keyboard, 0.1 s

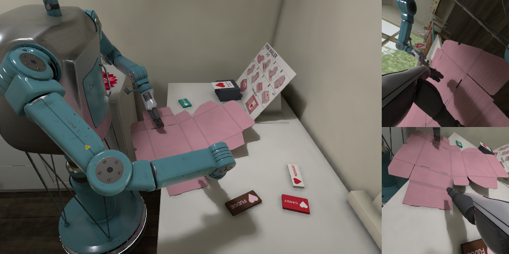R 54 663 492, -19 94 -27, 17 31 94, 29, tips 55 104 75, 27 143 97, 5 153 102. L -145 656 905, 35 93 6, -31 5 95, 96, tips 16 20 118, 21 -114 119, 4 -114 121. Base. Camera 1446, 1 61 79, 100 -2 0

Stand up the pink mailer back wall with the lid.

R> a1 f2 L> a14 r2 w18 k1 q1 j3
